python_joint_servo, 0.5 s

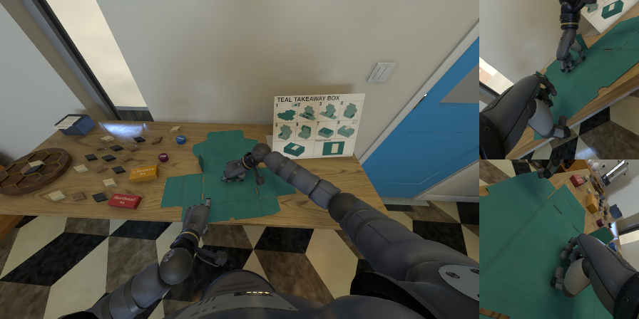R joints 41 22 -53 82 68 -64 -55, 532 -24 -5, 15 1 -99, 0 100 2, 7, tips 17 32 102, 18 63 103, 6 44 70, -10 41 62, -21 39 56. L joints -5 36 -53 133 -34 -62 59, 367 84 29, 40 -8 -91, -89 19 -41, 29, tips 16 -17 107, 16 -77 108, 6 -43 74, -10 -40 66, -22 -39 60. Torso joints 787. Base. Head -6 49. Camera 123 -8 616, 65 -7 -75, -11 -99 0
right.servo_j([0.713, 0.378, -0.917, 1.426, 1.190, -1.111, -0.954])
right.gripper.move(0.007)
right.move_thumb(0.017, 0.032, 0.102)
right.move_index(0.018, 0.063, 0.103)
right.move_middle(0.006, 0.044, 0.070)
right.move_ring(-0.010, 0.041, 0.062)
right.move_little(-0.021, 0.039, 0.056)
left.servo_j([-0.095, 0.630, -0.933, 2.326, -0.591, -1.087, 1.038])
left.gripper.move(0.029)
left.move_thumb(0.016, -0.017, 0.107)
left.move_index(0.016, -0.077, 0.108)
left.move_middle(0.006, -0.043, 0.074)
left.move_ring(-0.010, -0.040, 0.066)
left.move_little(-0.022, -0.039, 0.060)
torso.move(0.787)
base.move(0.000, 0.000, 0.000)
head.move(-0.108, 0.857)

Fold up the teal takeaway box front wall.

right.servo_j([0.700, 0.372, -0.927, 1.389, 1.186, -1.099, -0.980])
right.gripper.move(0.010)
right.move_thumb(0.017, 0.029, 0.106)
right.move_index(0.017, 0.065, 0.107)
right.move_middle(0.006, 0.045, 0.066)
right.move_ring(-0.011, 0.041, 0.059)
right.move_little(-0.021, 0.040, 0.053)
left.servo_j([-0.076, 0.623, -0.928, 2.316, -0.566, -1.090, 1.026])
left.move_thumb(0.017, -0.017, 0.107)
left.move_middle(0.006, -0.044, 0.075)
left.move_ring(-0.010, -0.040, 0.067)
left.move_little(-0.021, -0.039, 0.060)
torso.move(0.786)
